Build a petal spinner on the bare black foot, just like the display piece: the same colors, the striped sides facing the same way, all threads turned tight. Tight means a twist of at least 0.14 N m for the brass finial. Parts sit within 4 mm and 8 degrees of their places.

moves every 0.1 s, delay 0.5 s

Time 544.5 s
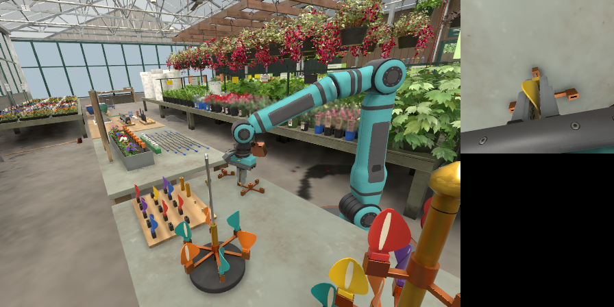C521 R508611451495600503421494561009

R500509501
R500513501
R501512500
R502511500
R501510500
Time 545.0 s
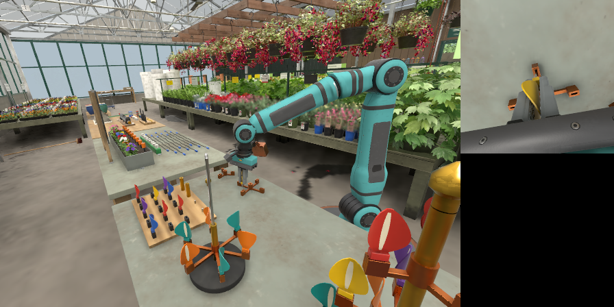C521 R508611452495600504421494561009

R501510500
R501510500
R501506500
hold
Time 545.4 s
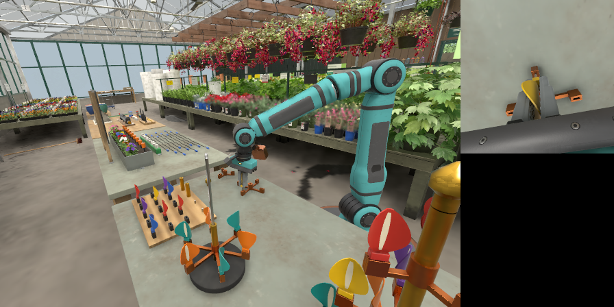C521 R508616452495600504421494561009

hold
R501500501499500500517
hold
R501500501500500500500
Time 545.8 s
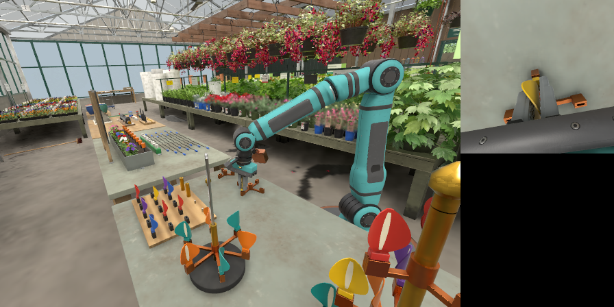C521 R508620452495600504421494561009

hold
R501492499
R501482500
R501470500
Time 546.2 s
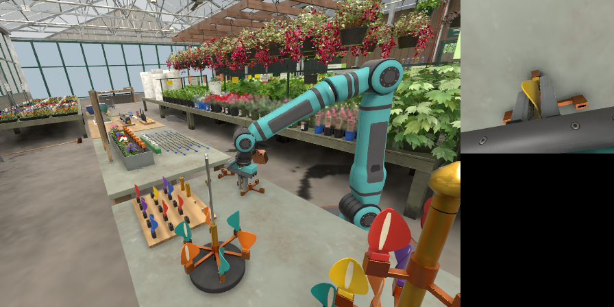C521 R508621452495600503421494561021

R501460500
R495455501500499500500
R484455502500496500500
R468462505500490500503
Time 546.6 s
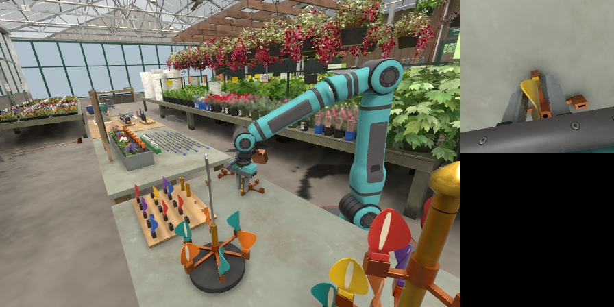C521 R508620452495600504421494561026

R451472506500482500500
R438483508500474500500
R432491508500469500500
R431497509500466500500
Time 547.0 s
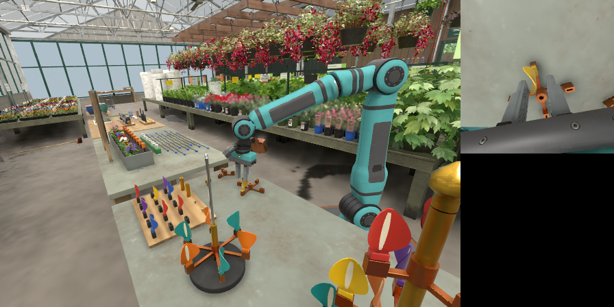C521 R507605452495600504420494560026

R432501509500465501500
R432503509500465501500
R432503509500465501500
R431504509500466501500
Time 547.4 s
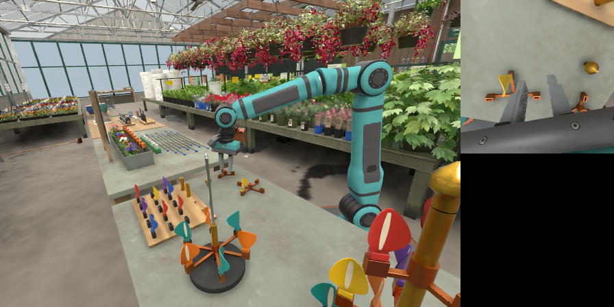C521 R488595454495600502407494537029

R432504509500467501500
R433504509500471501500
R434503509500478501500
R442503508500487501500
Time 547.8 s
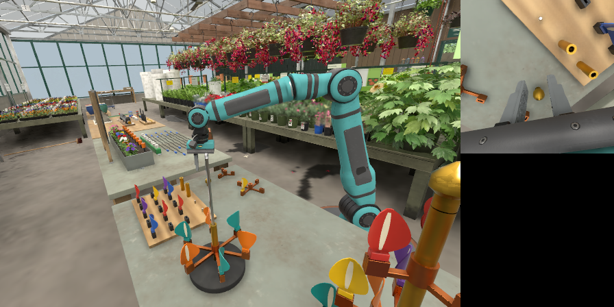C521 R461595456495600500400495493029

R455503506500494501500
R472501504
hold
hold
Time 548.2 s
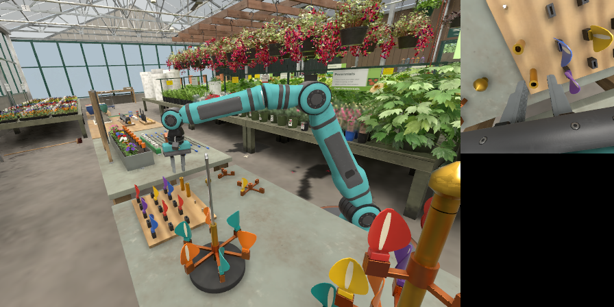C521 R435597458496600498412495453029

R501498500
hold
R500500500
R501507499
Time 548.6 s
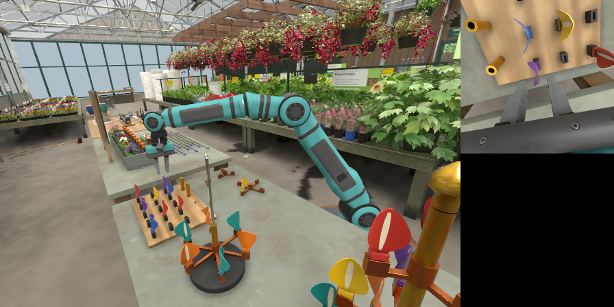C521 R419598460496600497416495446029

R502515499
R502525499
R502532500
R501532500
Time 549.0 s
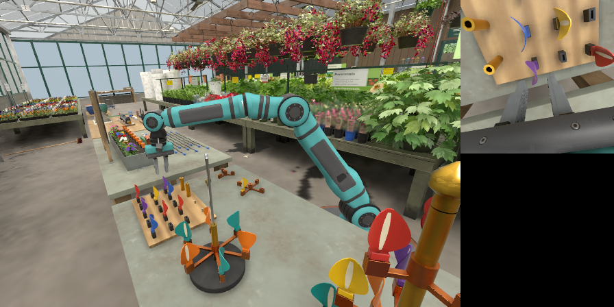C521 R419598460495600497416494446029

R501527500
R501519500
R501514500
hold
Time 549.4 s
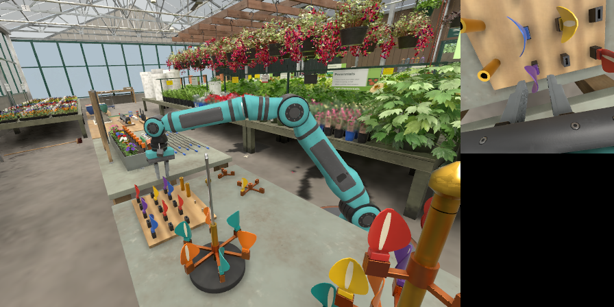C521 R419605459495600497416494446029

R502502500500500500471
hold
hold
hold
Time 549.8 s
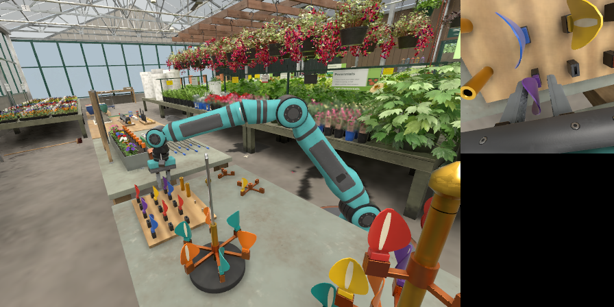C521 R419616459495600497416494446029

R501497500
R501491500
R501482500
R504471500
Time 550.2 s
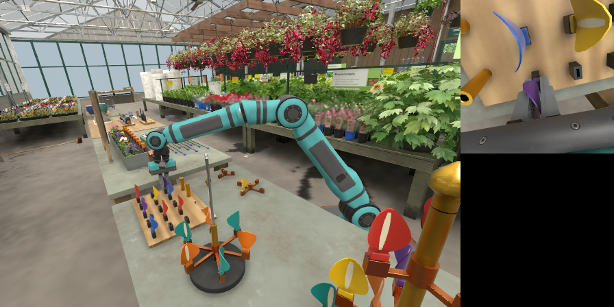C521 R419617459495600497416494446009

R510464500
R526462499499499500500
R543465497500498500500
R558472496500496500500
R565479495500495500500
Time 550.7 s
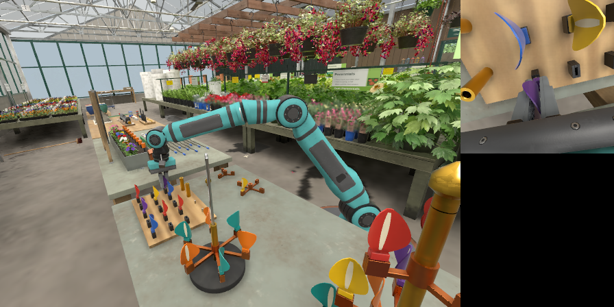C521 R419615459495600497416495446009

R568487495500494500500
R568491495500493500500
R569493494500492500500
R569494494500492499500
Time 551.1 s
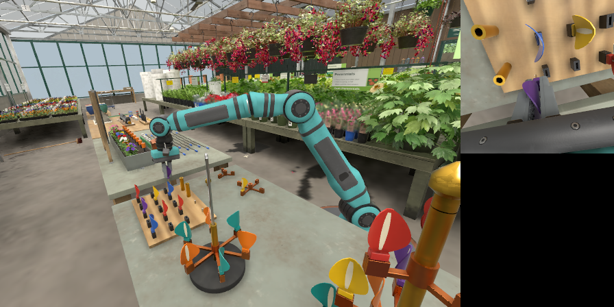C521 R427602459495600497417494445009

R569495495500493499500
R569495495500493499500
R569495495500493500500
R569495495500493500500
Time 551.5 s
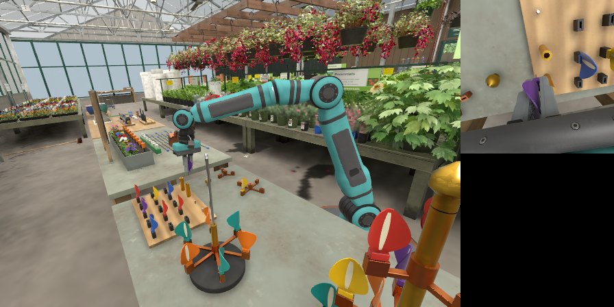C521 R452596458495600497421494439009

R569496495500493500500
R569499495500493499500
R568505495500493499500
R565513495500494499500
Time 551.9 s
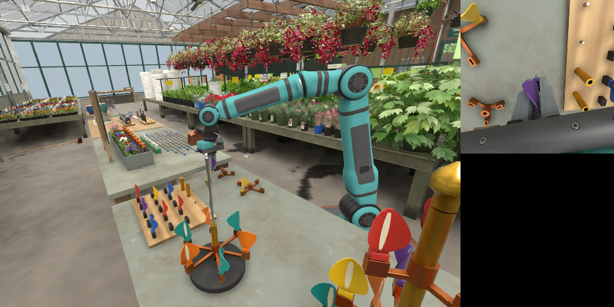C521 R478595457495600496428494431009

R557524496500496500500
R546533497500497500500
R530534498
R515529499
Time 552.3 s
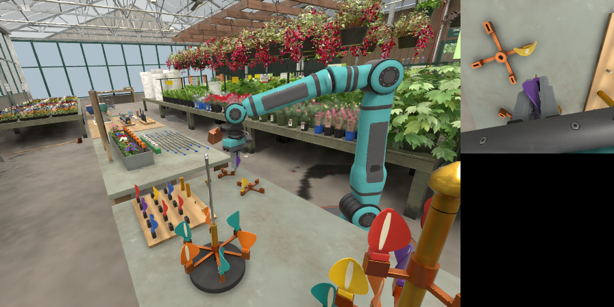C521 R504594456495600496434494425009

R505517500
R502507500
hold
hold
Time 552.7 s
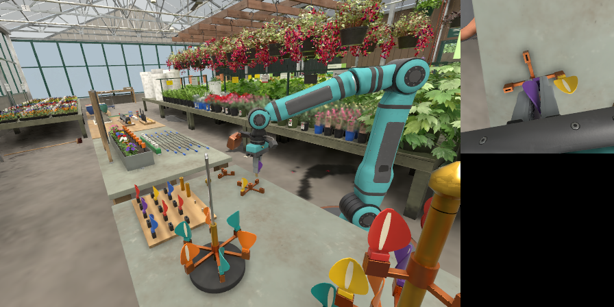C521 R526603455496600495439494421009

hold
R501504500
R501510499
R501513499
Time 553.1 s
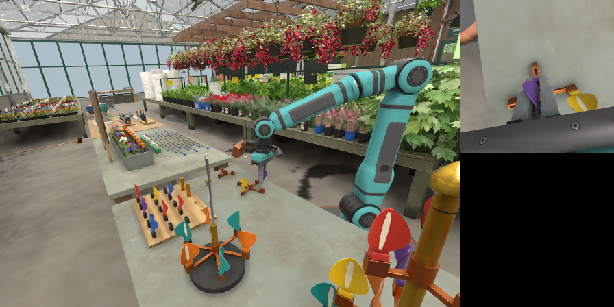C521 R530611455496600495440494421009

R501512499
R501511500
R502510500
R501510501
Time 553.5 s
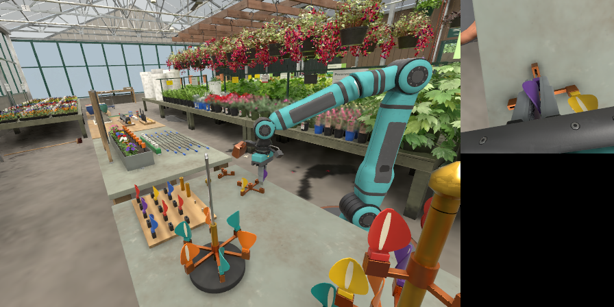C521 R530612455496600495440494421009

R501510501
hold
R501502500
hold
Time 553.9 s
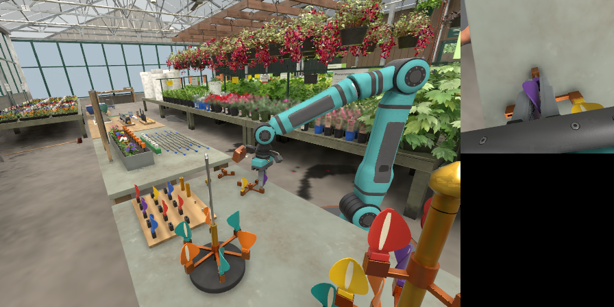C521 R530617454496600495440494421009

hold
R501500500500500500517
hold
hold
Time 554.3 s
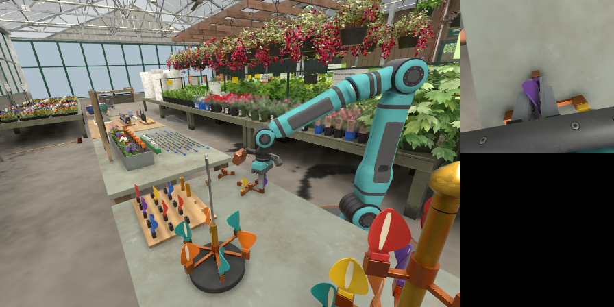C521 R530620455496600495440494421009

R501499500
R501493500
R501483500
R501470500
R501459500
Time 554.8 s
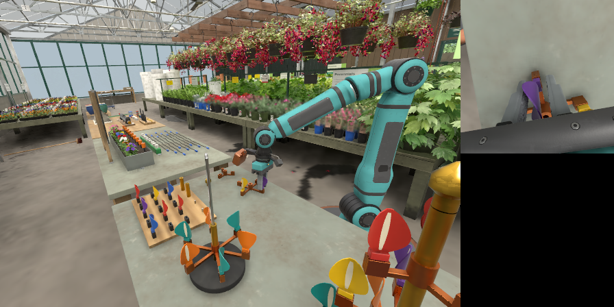C521 R530621455496600496440494421026

R495454498500498500500
R485455496500495500500
R469462491500488499503
R453472487501479499500
R441482483501467499500
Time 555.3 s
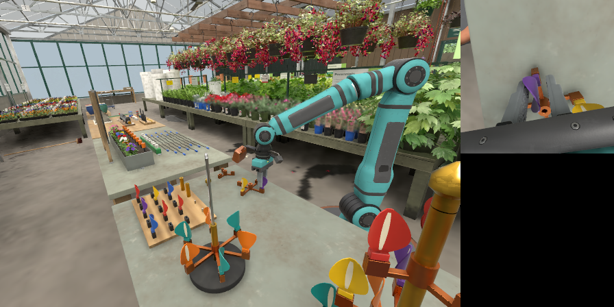C521 R530615455496600495440494421026

R437491482502457499500
R437496482502450500500
R438500482502447500500
R439501483501446501500
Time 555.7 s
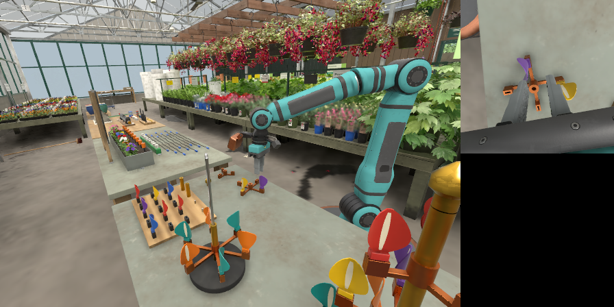C521 R525599453496600495445494417029

R439502483501446501500
R439502483501446502500
R438502483502446502500
R438502483501447502500
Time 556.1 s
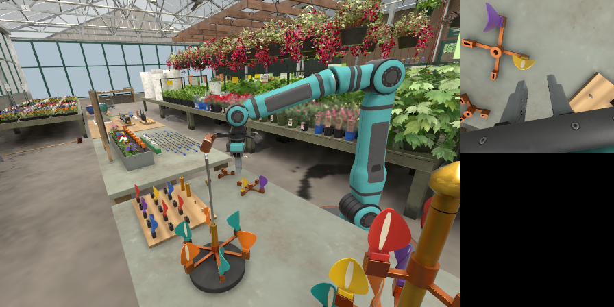C521 R501594445500600497494498400029

R438502483501447502500
R438502482500446502500
R438501482500446503500
R437501482500449503500
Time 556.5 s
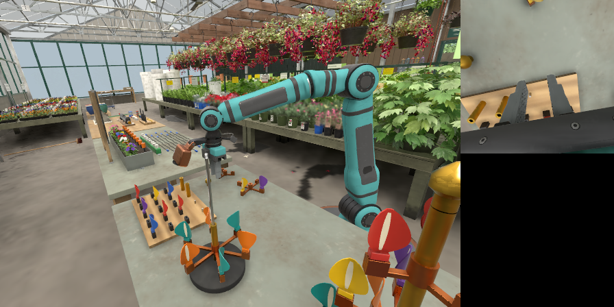C521 R478595438500600500561500421029

R436501481500454503500
R436502481500463502500
R437502482499474501500
R446502484499484501500
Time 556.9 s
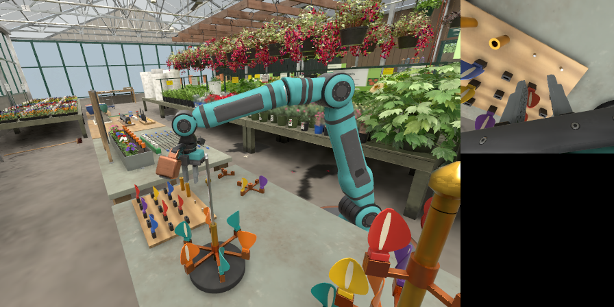C521 R454596430498600501598502481029

R458501487
R474499492500498501500
hold
R497498499
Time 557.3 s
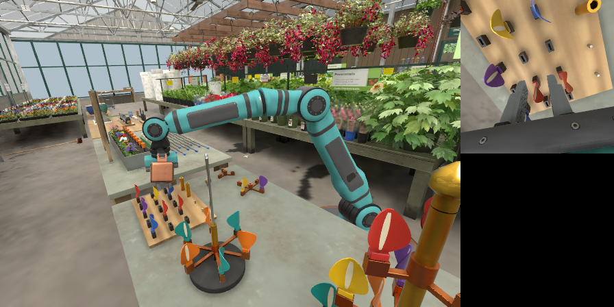C521 R430597422495600498591505541029

R501498500
hold
R501500500
R501506500
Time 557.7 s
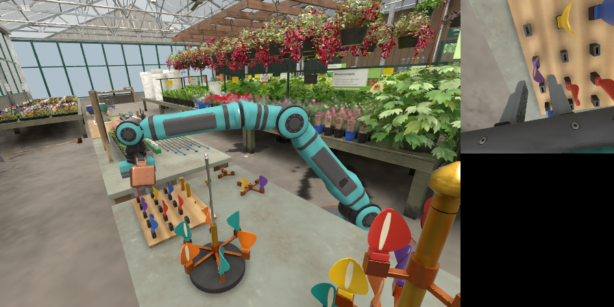C521 R412598416496600497584506554029

R501515500500499500500
R501526500
R501532500
R502532500
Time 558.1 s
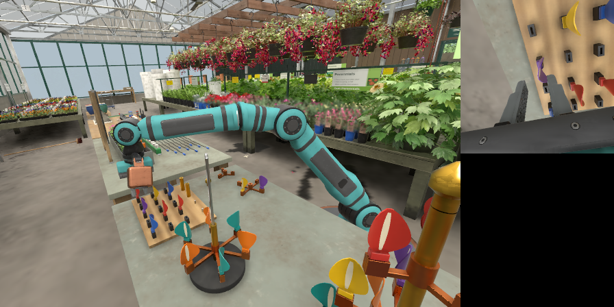C521 R411598416495600497584506554029

R502526501
R502519501
R501514500
R501507500
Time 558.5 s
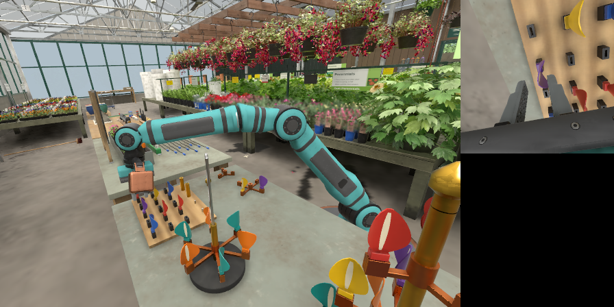C521 R411604416495600497584506555029

R501502500500500500471
hold
hold
hold
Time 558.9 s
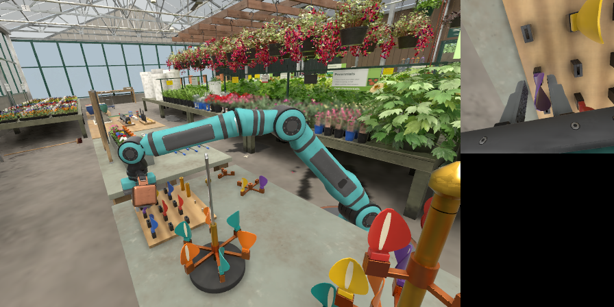C521 R411615416495600497584506555029

R501496500
R501490500
R502482500
R504471501500501501500
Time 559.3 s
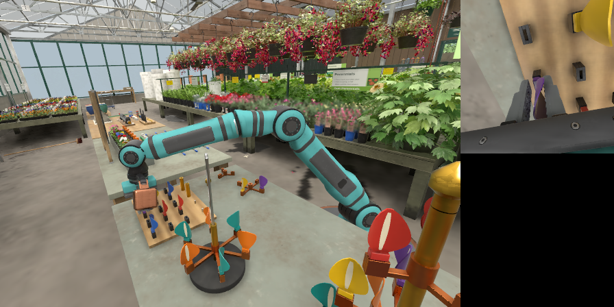C521 R411618416495600497584506555010

R509465505500503501500
R524466513500511500500
R540472522500520500500
R552481529500533500500
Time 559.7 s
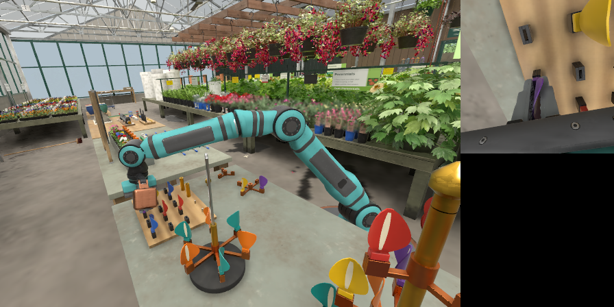C521 R411617416496600497584505555009

R556490532500543500500
R554499531500550500500
R552502529500553500500
R551503528500554500500
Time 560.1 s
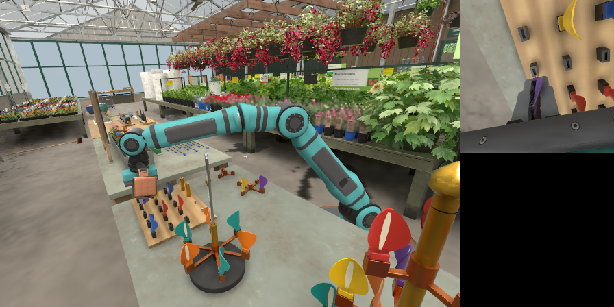C521 R415606418495600497586506550009

R551504529500554500500
R551504529500554500500
R551504528500554500500
R551504528500554500500
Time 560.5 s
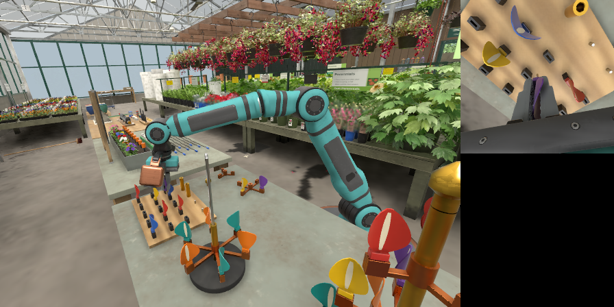C521 R434602430494600500600506500009

R551505528500554500500
R551505527500554500500
R552505528501553500500
R554505529501552499500
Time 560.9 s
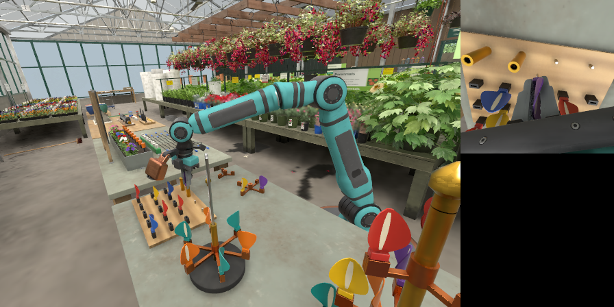C521 R453604442496600503575506434009

R557505531500549499500
R558506531500539500500
R556505530501527500500
R546504525501515499500
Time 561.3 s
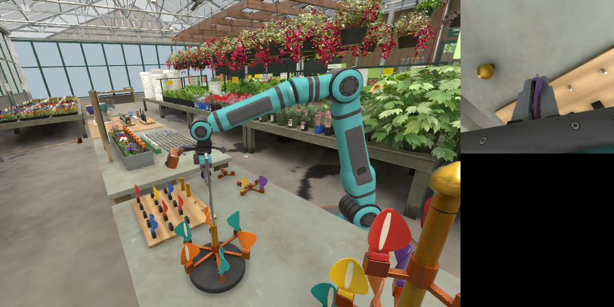C521 R471606453499600505512505401009

R534503518
R519501511
hold
hold
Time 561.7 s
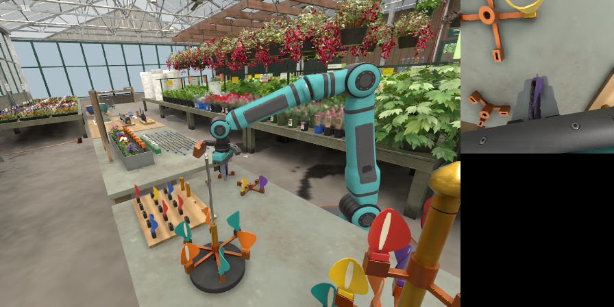C521 R492609465502600504451505413009

hold
hold
R501504500500500501500
R501510501
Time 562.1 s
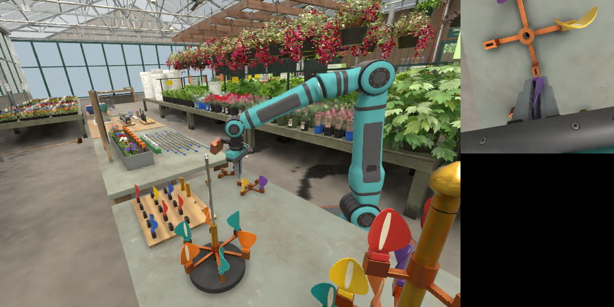C521 R505611473503600504439506421009

R501513501
R501512501
R501511500
R501510500
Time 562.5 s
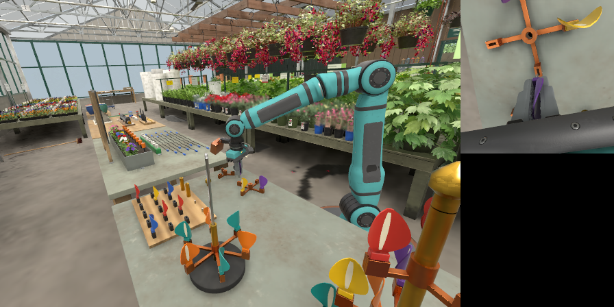C521 R505611473504600505440506420009

R501510500
R501510500
hold
R501502500
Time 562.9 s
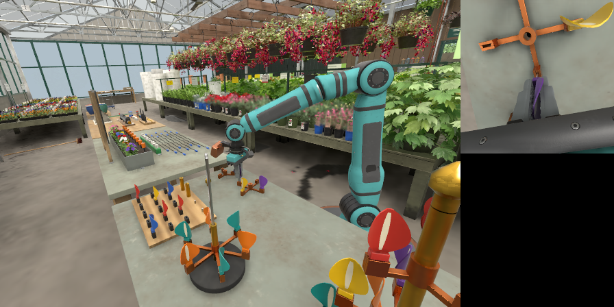C521 R505616474503600505440506420009

hold
hold
R501499500500500500517
hold
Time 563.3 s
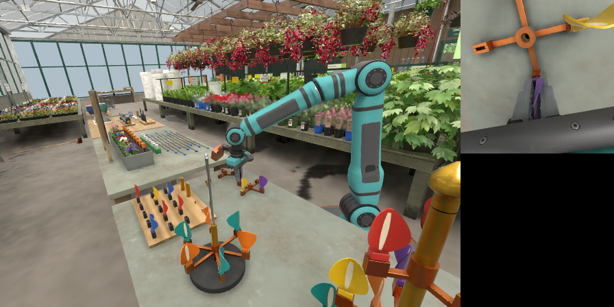C521 R505620474503600505440506420009

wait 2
R501492501
R501481501
R501467500
R501456499
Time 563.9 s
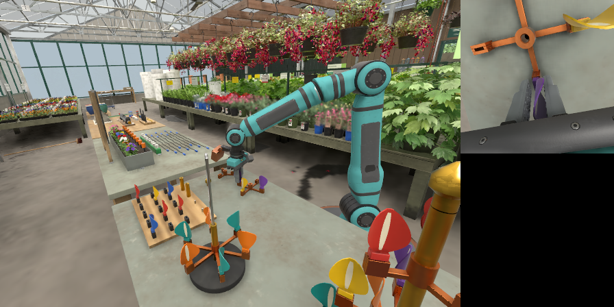C521 R505621474503600505440506420026

R492451497500501500500
R479452492500502500500
R461461486499503501503
R445472480498505501500
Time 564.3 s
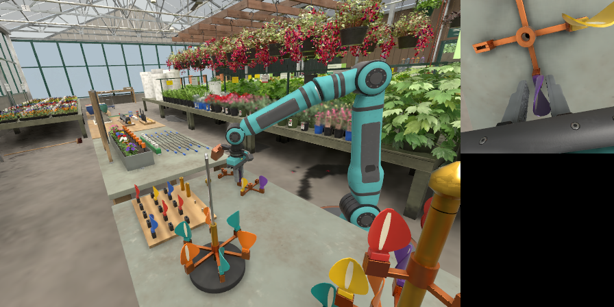C521 R505618474503600505440506420026

R435483477498507502500
R431491475498509502500
R430496474497510502500
R430499474497510503500
